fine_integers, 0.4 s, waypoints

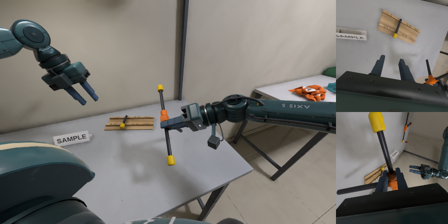R 364 172 182, -30 86 -41, -59 17 79, 22. L 320 474 230, 23 -16 -96, 56 -78 27, 39. Base. Camera 108 39 448, 73 36 -58, 44 -90 0
36405,17165,18241,-10748,23218,16446,2164,32000,47363,22979,27548,9009,2527,3925,0,0,0

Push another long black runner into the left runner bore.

36052,15257,18084,-13703,21120,15198,0,25117,56339,20916,27745,12240,2339,3925,-16,4,1
